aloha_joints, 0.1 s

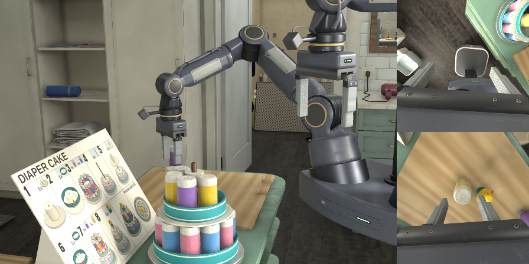R joints 72 36 58 90 -53 70 -3, 417 -483 137, 0 0 -100, 3 -100 0, 59. L joints -23 13 -1 85 -18 90 24, 416 161 375, 0 0 -100, 0 -100 0, 110. Torso joints 576. Base. Camera 1102 884 576, -48 -85 -23, -87 50 -2
[-0.409, 0.221, -0.018, 1.481, -0.318, 1.577, 0.412, 1.00, 1.256, 0.634, 1.012, 1.569, -0.926, 1.216, -0.056, 0.54, 0.576, 0.000, 0.000, 0.000]

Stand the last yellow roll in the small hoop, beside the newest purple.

[-0.409, 0.221, -0.018, 1.481, -0.318, 1.578, 0.412, 1.00, 1.258, 0.684, 0.996, 1.587, -0.981, 1.176, -0.029, 0.54, 0.576, 0.000, 0.000, 0.000]
